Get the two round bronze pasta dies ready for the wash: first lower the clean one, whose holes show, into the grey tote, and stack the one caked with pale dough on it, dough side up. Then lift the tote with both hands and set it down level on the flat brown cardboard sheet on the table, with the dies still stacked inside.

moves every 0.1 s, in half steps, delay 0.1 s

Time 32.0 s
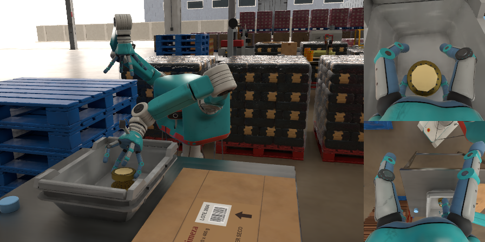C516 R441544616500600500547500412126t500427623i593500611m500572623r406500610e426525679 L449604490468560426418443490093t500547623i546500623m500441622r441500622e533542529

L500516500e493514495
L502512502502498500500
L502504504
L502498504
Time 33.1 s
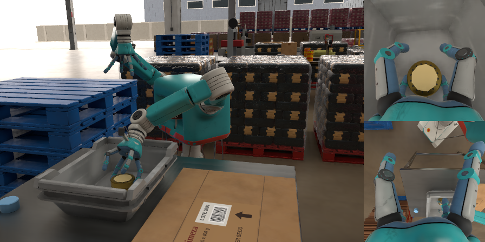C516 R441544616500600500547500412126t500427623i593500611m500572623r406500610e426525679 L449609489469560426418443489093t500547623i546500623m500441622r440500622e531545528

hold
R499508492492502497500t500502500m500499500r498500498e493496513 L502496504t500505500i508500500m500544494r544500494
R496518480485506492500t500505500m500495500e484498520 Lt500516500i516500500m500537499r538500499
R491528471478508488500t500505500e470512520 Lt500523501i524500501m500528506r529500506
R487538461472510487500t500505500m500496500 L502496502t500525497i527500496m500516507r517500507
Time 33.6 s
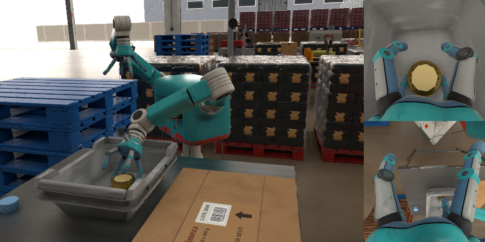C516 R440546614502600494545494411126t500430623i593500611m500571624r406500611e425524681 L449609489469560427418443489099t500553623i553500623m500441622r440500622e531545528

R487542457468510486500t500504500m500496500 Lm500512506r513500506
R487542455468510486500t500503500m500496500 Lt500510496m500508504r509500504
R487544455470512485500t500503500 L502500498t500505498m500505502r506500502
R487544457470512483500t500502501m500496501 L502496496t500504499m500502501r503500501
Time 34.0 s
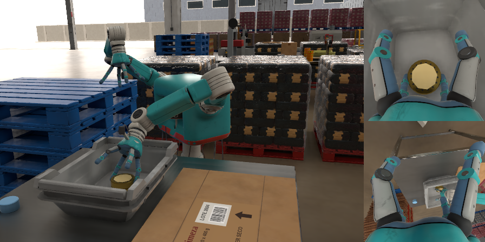C516 R437556603512594469535467412115t500436623i593500611m500564624r406500611e413534685 L449608490468560427418444489126t500578620i579500620m500438627r438500627e531545528

R487542457468510484500t500511502i501500499m500482502r500500499 L502478496t500502499m500498499r499500499
R487542457468510486500t500501500i503500497m500496500r498500498 L502454498t500499500m500495498r496500498
R489542457468510486500t500509501i501500499m500486501r499500499 L504428496t500499500m500492496r494500497
R489542459468510486500t500495498i502500498m500509498 L507410491502498500500m500489495r489500495
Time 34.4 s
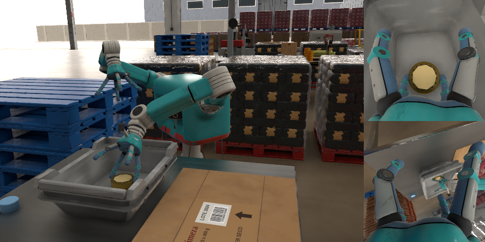C516 R434566593520583447523444420099t500442625i593500612m500554625r408500612e405546688 L449602489469560427418444488126t500580619i579500619m500435626r435500626e534543529

R487544457468512486500 L510404485506496497500m500488494r487500494
R487546457470512485500i504500496 L517408476508496497500m500490495r489500495
R489544457470510485500 L529428456508494497500
R491544457468510486500t500499500 L541450437510494497500e521494506
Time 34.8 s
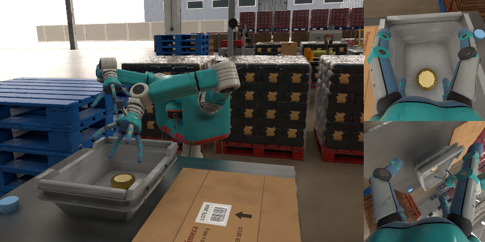C516 R431576583523566428510425434110t500438623i592500612m500561623r408500612e401560689 L452583485471564429418445484126t500580619i579500619m500423620r423500620e540540530

R489546455468512484500 L547474424510494497500e520502502
R489546455470512485500r497500497 L551490421508494497500e516508498
R492552447470510487500 L553500419508494497500
R497562440472508487500r496500496 L553500421510494497500
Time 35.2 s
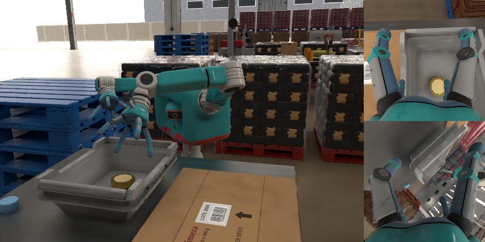C516 R429584574523547415497413451112t500437623i592500612m500562623r408500612e400570689 L461579471476569432417449477126t500580619i579500619m500421619r421500619e543540530

R503560439483506492500 L546500430508494497500
R508550447492504497500 L536502445506496497500
R510534463496502498500 L524508467
R506522479 L512512486
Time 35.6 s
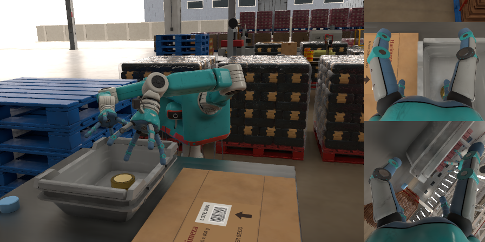C516 R429597561522534408490407464112t500437623i592500612m500562623r408500612e405584681 L470580456480574436417452471126t500580619i579500619m500421619r421500619e542542529

R503508492
R502500498 L502500500
hold
hold
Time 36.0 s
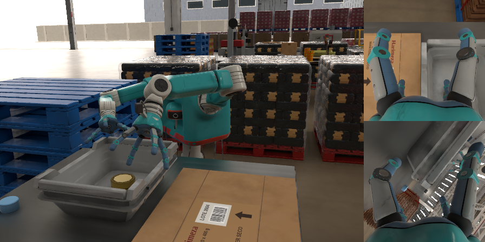C516 R430600558521533408489407464112t500437623i592500612m500562623r408500612e407586678 L472582454480574436417452471126t500580619i579500619m500421619r421500619e543543529

hold
hold
R502494502
R502492502 L500496502
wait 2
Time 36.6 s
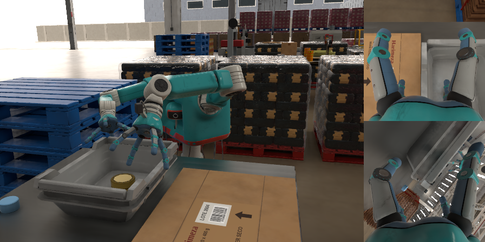C516 R430599558521533408489407464112t500437623i592500612m500562623r408500612e407586678 L472582454480574436417452471126t500580619i579500619m500421619r421500619e542543529

hold
R508506481t500509500m500492500 L500516496t500490504i492500504m500507504r508500504
R515514458t500512500m500488500 L499538490t500486504i489500504m500511504r512500504
R519518443t500511500m500488500 L498558484t500488503i489500503m500511503
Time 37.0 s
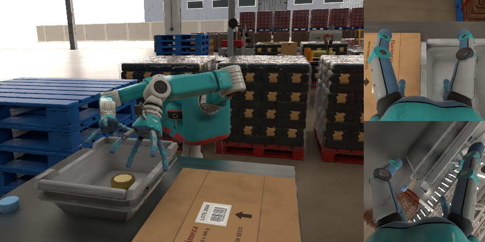C516 R431600555522533408489407464104t500442623i592500612m500559623r408500612e408586677 L471584453480574436417452471126t500575621i577500621m500423621r424500621e542543529

R517518444t500507500m500488500 L498566484i490500501m500510501r510500501
R513514456t500504500m500488500 L496564486t500499500i487500500m500513500r513500500e481512494
R511508473t500504500m500488500 L497556488i487500500m500512500r512500500
R505502487t500505500m500488500 L499540492t500497500i488500500m500512500r512500500
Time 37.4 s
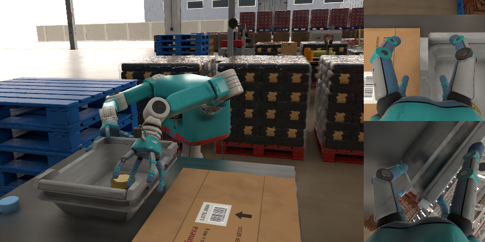C516 R434605544522533408489407464077t500452623i592500612m500543623r408500612e419588665 L470600449480574436417452471113t500567623i559500623m500441623r441500623e538547527

R502498496t500507500m500488500 L502524496t500490500i487500500m500513500r512500500
R502496500500502500500t500509500m500488500 L502508498t500489500i487500500m500513500r512500500
R502496502t500512500m500488500 L502500500t500490500i487500500m500512500r512500500
Rt500512500m500488500 Lt500491500i488500500m500512500r512500500
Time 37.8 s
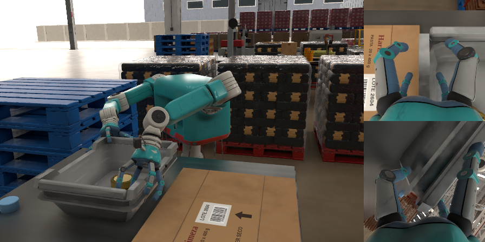C516 R434605543521533408488407464058t500460623i592500612m500531623r408500612e420588665 L470604448480574436417452471090t500557623i546500623m500453623r453500623e537548527

Rt500512500m500487500 Lt500491500i488500500m500512500r512500500
Rt500510500m500487500 Lt500490500i488500500m500512500r512500500
Rt500503499m500497498 Lt500490500i488500500m500512500r512500500
Rt500513495i502500498m500484491r498500498 Lt500489500i488500500m500512500r512500500
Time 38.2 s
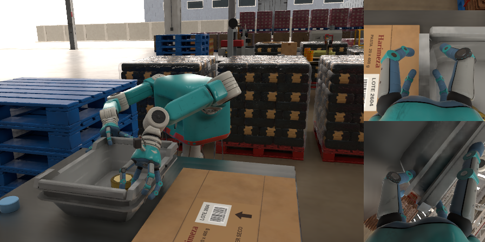C516 R434605543521533408488407464040t500468625i592500612m500521625r408500612e419588665 L470604448480574436417452471066t500545623i533500623m500467623r466500623e537548527

Rt500523489i499500500m500472481r501500500 Lt500488500i488500500m500512500r509500500
Rt500528486i497500502m500469478r503500502 Lt500488500i488500500m500512500r499500499
R502494502498500500500i496500503m500473483r503500503 Lt500488500i490500500m500512500
Rt500528486i497500502m500476486r502500502 Lt500488500i501500499m500506500
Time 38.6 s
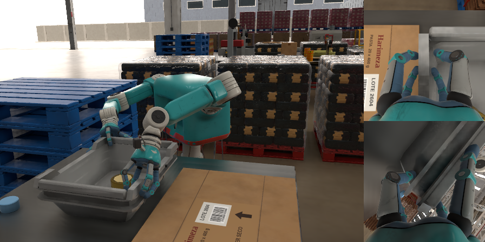C516 R434605543521534408489408463032t500469623i588500616m500514618r412500616e420588664 L470604448480574436417452471038t500531623i522500624m500480623r470500624e537548527

Rt500527487m500478489r501500501 Lt500488500m500506500
Rr502500501 Lt500487500
Lt500498499i491500498m500506498r506500499
Ri502500499 Lt500491493i477500490m500520488r520500493
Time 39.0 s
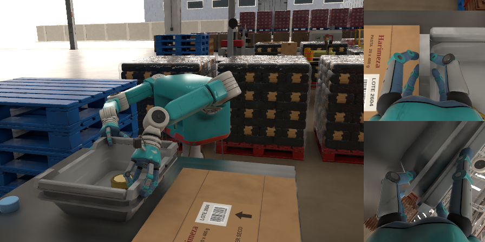C516 R434605543521535409489408462032t500469623i583500619m500515619r415500617e420588664 L470604448480574436417452471022t500520625i523500623m500484624r468500623e537548527

Rm500477487r503500502 Lt500482487i466500481m500531477r532500485
Rr504500502 Lt500479486i464500476m500528476r536500480
L502496502t500481488m500524480
R500488502 L502490502500502498500t500482489i465500476
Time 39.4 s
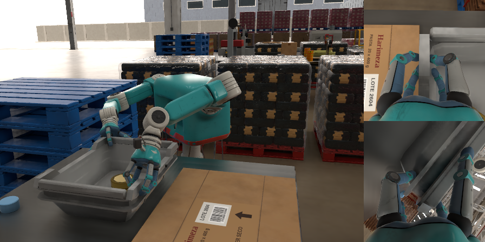C516 R434605543521535409489408463032t500469623i584500618m500515619r419500619e420588664 L470604448480574436418452470011t500517621i519500623m500493620r471500622e537548527

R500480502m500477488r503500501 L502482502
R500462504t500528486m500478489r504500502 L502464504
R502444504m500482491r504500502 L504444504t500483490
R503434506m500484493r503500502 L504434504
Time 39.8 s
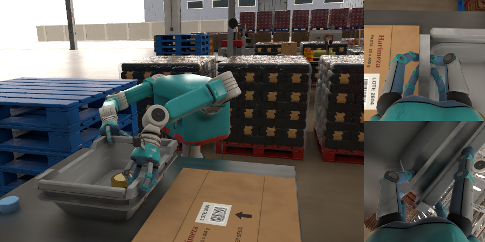C516 R434602542521535409488408462032t500466623i585500618m500511618r422500621e419586664 L470601448480575437417453469011t500517621i519500623m500493620r473500622e537548527

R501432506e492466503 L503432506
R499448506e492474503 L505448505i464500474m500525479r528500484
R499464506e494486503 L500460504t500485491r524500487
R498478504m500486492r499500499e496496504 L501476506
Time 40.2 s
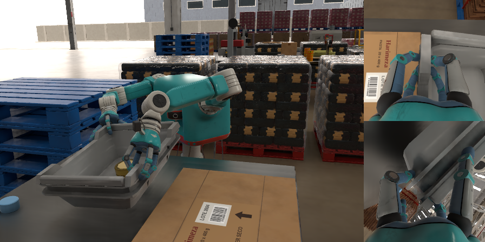C516 R434592543521535409489408462028t500468623i585500618m500509619r424500622e418579664 L470591448480575437418452469010t500516620i519500623m500492620r478500620e538545528

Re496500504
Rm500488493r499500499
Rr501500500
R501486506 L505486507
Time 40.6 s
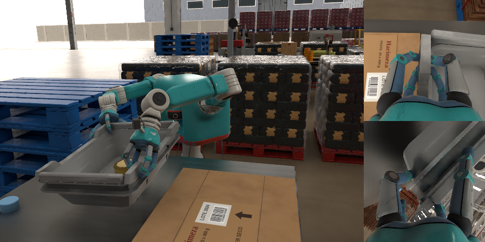C516 R434592543521535409489408462028t500468623i585500618m500509618r424500621e418579664 L470591448480575437418452469010t500516620i519500623m500492620r478500620e538545528

R511482511 L513482511
R526476515m500489494 L528478515
R543470521 L545470523i464500473m501526479r523500488
R556464528 L560464529t500486492m502526479
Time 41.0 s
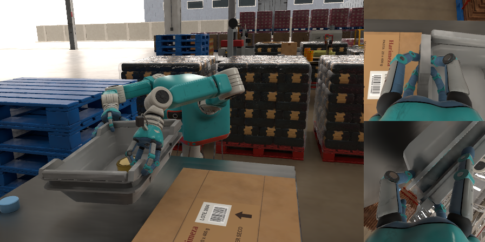C516 R439589545521535409489408462028t500468623i585500618m500509619r425500622e417576666 L475588450480575437418452469010t500516620i519500623m500492620r478500620e544545528

R566464532 L568466534i463500472m502526478
R572470534 L575470535m502526478
R576480533t500530485m500489495 L577480537m502526478r523499488
R577490535 L577490537m502526478r523499488
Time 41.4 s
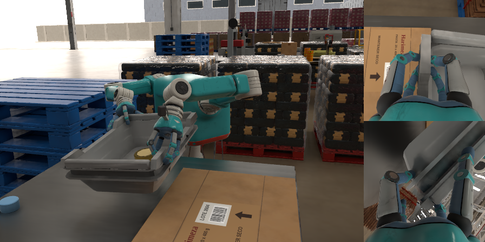C516 R454585551521535409489408462028t500468622i585500618m500510619r425500622e415575667 L490584456480575437418452469010t500516620i519500623m500492620r478500620e561548532

R577500535e506536497 L577500537m503526478r523499488
R572508534e511540493 L575506535m503526477r523499488
R566510530e513540492 L568512534i463499471m503526477r523499488e564542527
R558510527e513536492 L558512529t501486492i463499471m503526477r523499488
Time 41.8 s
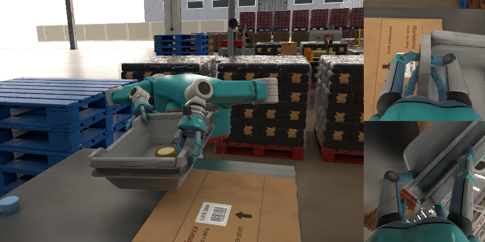C516 R470589558521535409488408462029t500468622i585500618m500510619r425500622e417581665 L506587463480575437418452469010t500516620i519500623m500492620r478500620e577556537

R547508521e513530492 L545510523i463499471m503526478r522499489
R536510514e515530492 L534510516t501486492m503526477r522499488
R525512507e513530494 L525510509t501487493m504526477r522499489
R516512502e512528497 L517512504i463499470m504526477r522499489
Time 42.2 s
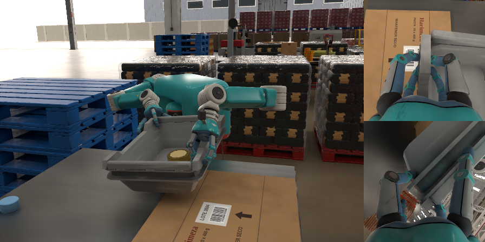C516 R478593560521535409489408462029t500468622i585500618m500511620r425500622e420587664 L514592465480575437418452469010t500516620i519500623m500492620r478500620e584562541

R512512499e512526497 L512512501t501487493i463499470m504526477r522499489
R510514497e510520497 L512512501t501487493i463499470m504526477r522499490
R509518495e510520497 L510512499t501487493i462499470m504526477r521499490
R508520497e510526499 L508514499t501487493i462499470m504527477r521499490
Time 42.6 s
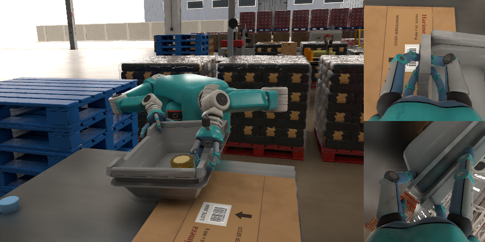C516 R480598559521535409488408462029t500468622i585500618m500510620r425500622e422590663 L516597464480575437418452469010t500516621i519500623m500492620r478500620e585563542

R506522499t500530485m500489495e510530501 L504512502t501487493m504527477r521499490
R502524502e508530503 L504514504t501487493i462499469m504527476r521499490
R502522500e505528505 L504518504t501488493i462499469m504527476r521499490
R498520498e504522504 L502518502t501488494i462499469m504527476r521499490
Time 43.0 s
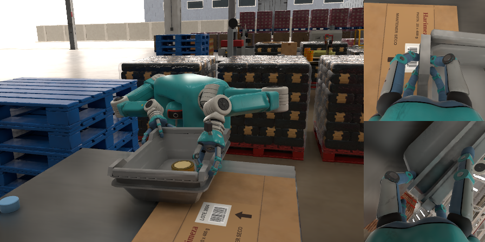C516 R481604559521534408491407464027t500470622i585500618m500510620r425500622e424595663 L517599464479574436419450469010t500515620i520500623m500492621r478500620e585563542

Re500516504 L498516500t501489494i462499469m505527476r521499490
Lt501489495i462499469m505527476r521498490
R498502498 Lt501489494i462499469m505527475r521498490
Rt500528485m500486494 Lt501489494i462499468m505527475r520498490
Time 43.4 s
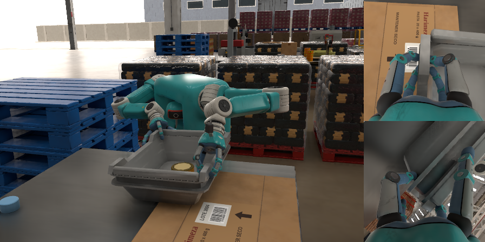C516 R481605559520533408492407465028t500471622i585500618m500512620r425500622e424596663 L517600464479573435419450469010t500515620i520500623m500492621r478500620e586563542

R496506496t500522490m500489496 Lt501490494i462499468m505528475r520498490
R496508496t500508498m500496499 L498510500t501490495i462499468m505528475r520498490
Rt500499500m500500499 Lt501490495i462499468m505528475r520498491
Rt500498500m500501499 Lt501490495i462499468m505528475r520498491
Rt500497500m500502500 Lt501490495i462499468m505528475r519498491
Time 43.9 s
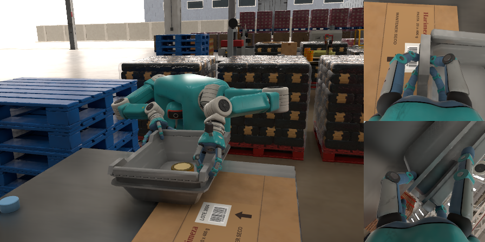C516 R481605559520532408491407465031t500470622i585500618m500514621r425500622e424596663 L517600464479573435419450469010t500515620i520500622m500492620r478500620e586563542

Rt500496500m500504500 Lt501491495i461499468m505528474r519498491
Rt500486501i506500496m500524502r490500495 Lt501491496i461499468m505528475r519498492
Rt500479501i508500494m500538501r488500494 L498508500t501491496i461498468m505528475r519498492
R496508500t500476501i506500496m500549498r485500491 Lt501491496i461498468m506528475r519498492
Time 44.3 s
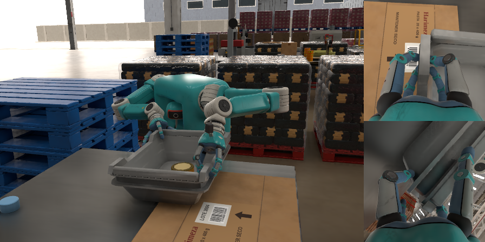C516 R481605558521532408489407465052t500460623i587500616m500525622r421500620e424597663 L517600464479574436419450469010t500515620i520500622m500492621r478500620e586563542

Rt500475500m500540497r488500492 Lt501491496i461498467m506528474r519497492
Rt500487500i504500497m500518499r491500493 Lt501491496i461498467m506528474r518497492
R497496510t500493499i505500496m500503501r494500495 Lt501491496i461498467m506528474r518497492
R495490525t500502499i505500496m500496502 Lt501492496i461498467m506528474r518497492
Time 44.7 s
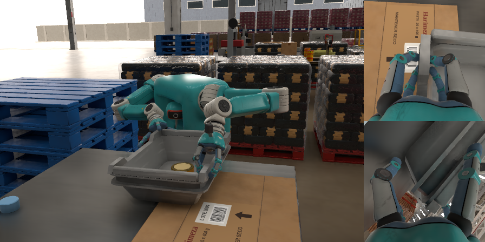C516 R481606558521533408489407465119t500435624i591500613m500567621r407500611e424597663 L517600464479574436419450469010t500515620i520500622m500492621r478500620e586563542

R489480546t500503500r497500497e469496526 L500504502499504492500t501492496i461498467m506528474r518497492
R485472564e458492535 Lt501492496i461498466m506528473r518497492
R483462575e454490540 Lt501492496i461498466m506528473r518497492
R483456575r498500498e456486539 L502506500t501492496i461498466m506528473r517497492
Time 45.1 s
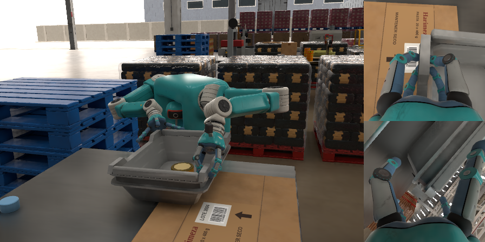C516 R479602568521533408489407464113t500437623i595500610m500563623r407500611e418597669 L517600464479573435419450469010t500515620i520500622m500492621r478500620e586563542

R486454568e462480535 L507506495t501492496i461498466m506528473r517497493
R487458560 L516506486t501492496i461498466m507528473r517497493
R491468545r498500498 L535504472499502492500t501492496i461498466m507528473r517497493
R495476529 L552502460499498492500t501492497i461498467m507528473r518497493
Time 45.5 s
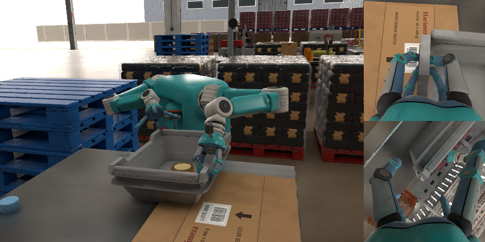C516 R475593584521533408489407464112t500437623i595500610m500563623r408500612e409592678 L518600462478574436419450470010t500515620i519500622m500492621r477500621e586564543

R502486514r498500498 L561502453499498492500t501492497i461498467m507529473r518497493
Rr498500498 L563500450499498492500t501492496i461498466m507529472r518496493
Rr498500498 L564498448497498492500t501492496i461498466m507529472r518496493
R500498500 L563496450497498492500t501492496i461498466m507529472r517496493
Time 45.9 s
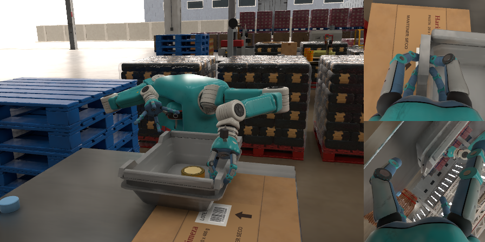C516 R474591587521533408489407464112t500438623i595500610m500563623r409500613e408592679 L528601454480574436420450467010t500515620i519500622m500492621r477500621e586563543

L559496455497498492500t501492496i461498466m507529472r517496493e491498491
L552496460497498492500t501492496i461498466m507529471r517496493e491502491
Rr496500497 L542496467t501492497i461498467m507529472r517496494
L533496474497500492500t501492497i461498467m507529472r517496494
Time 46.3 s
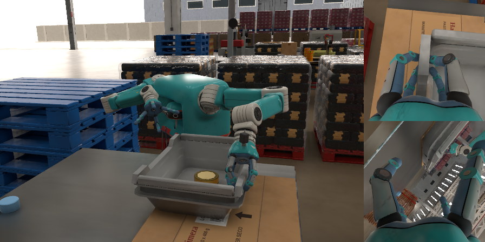C516 R474591587521533408489407464112t500438623i595500610m500563623r410500614e408592679 L539601445482574436421450465010t500515620i519500622m500492621r477500621e585563542

L520496486t501492497i461498467m508529472r517496494
Rr497500497 Lt501492496i461498466m508529471r517496493
Rr497500497 Lt501492496i461498467m508529471r517496494
Rr497500497 Lt501492496i461498466m508529471r517496494
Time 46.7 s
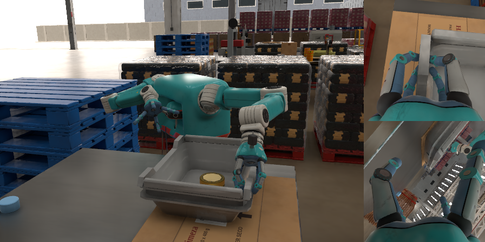C516 R474591587521533408489407464112t500438623i595500610m500563623r407500611e408592679 L542601442482574435421450464010t500515620i519500622m500492621r477500621e584563541

L508496497t501492497i461498467m508529471r516495494
L511496491t501492497i461498467m508530471r516495494
L512498482t501492496i461498466m508530470r516495494
L516500468t501492496i461498466m508530470r516495494
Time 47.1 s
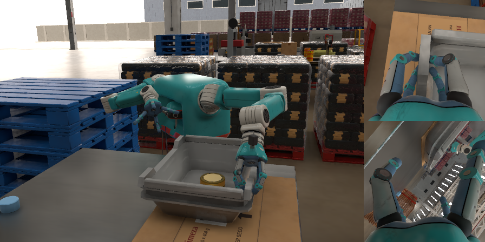C516 R474591587521533408489407464112t500438623i595500610m500563623r407500611e408592679 L543601441482574435421450464010t500515620i519500622m500492621r477500621e584563541

L521500455t501492496i461498466m508530470r516495494
L525504443499500492500t501492497i461498467m508530471r516495495
L527506438t501492497i461498467m508530471r516495495
L529508440499498494500t501492497i462498467m508530471r516495495e415462460
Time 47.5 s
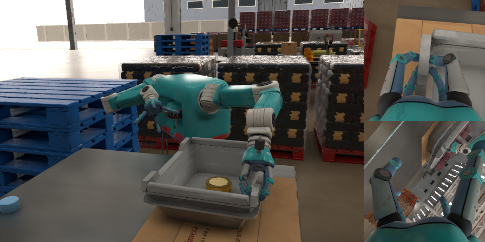C516 R474590587521533408489407464112t500438623i595500610m500563623r407500611e408592679 L546601431482574436420451466011t500516620i519500622m500492621r477500620e573556535

L530508444499496494500t501492497i462498467m508530471r516495495e415482462
L527508453t501491496i462498467m508530470r516495495e428508466
L520508463t501491496i462498467m508530470r516495495
L514510478t501491496i462498467m508530470r516495495
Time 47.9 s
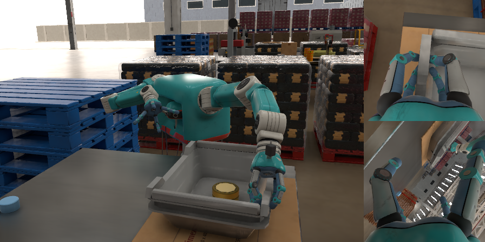C516 R474590587521533408489407464112t500438623i595500610m500563623r407500611e408592679 L549601422482574435420450466011t500516620i519500622m500492621r477500620e559556528

Lt501491496i462498467m508530470r516495495
L507508491t501492497i462498467m508530470r516494495
Lt501492497i462498467m508530470r516494495
Lt501492497i462498467m508530470r516494495
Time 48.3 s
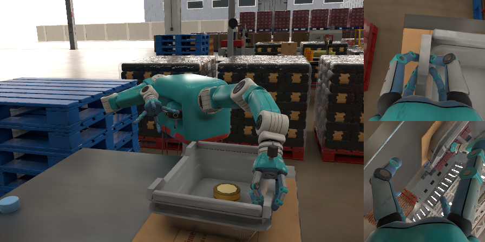C516 R474590587521533408489407464112t500438623i595500610m500563623r407500611e408592679 L549601422482574435420450466011t500516620i519500622m500492621r477500620e558556528

L507512491t501494497i468498477m504526477r512497496
L507508491t500498499i487499494m502509494r504498499
L507502491t500501500i501500500m500499500r499500500
L507498491t500502500i502500500m500498500r498500500
L507494493t500504501i503500500m500497500r497500501
L505492495t500505501i503500500m500496500r496500501
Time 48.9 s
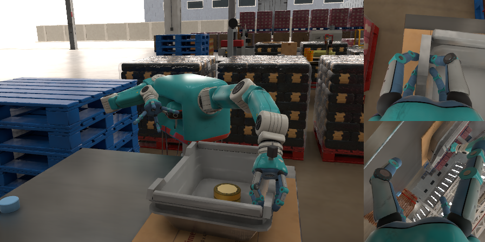C516 R474591587521533408489407464112t500438623i595500610m500563623r407500611e408592679 L549601421483574435419452466014t500517620i521500623m500490621r476500620e557556528

Lt500516502i513500500m500477500r484500502
Lt500528502i520500500m500464499r477500502
L502494502t500536500i526500500m500459499r471500501e508504501
L502484504t500521500i520500500m500475500r481500500e515500506
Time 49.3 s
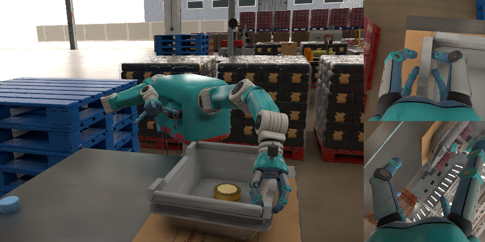C516 R474591587521533408489407464112t500438623i595500610m500563623r407500611e408592679 L550600420484574435419452465047t500533622i531500623m500472622r463500623e556556527

L505466509t500507500m500489501r491500500e521490510
L504438518m500499501r501500500
L505416524t500498501
L508408535498502500500
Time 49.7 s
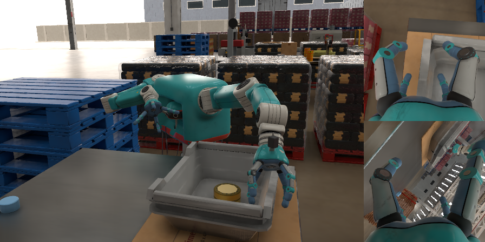C516 R474591587521533408489407464112t500438623i595500610m500563623r407500611e408592679 L550593422485575435419453465092t500552623i550500623m500447623r446500623e561554529

L512412547r501500500
L514420553
L514430553
L513446543500498498500
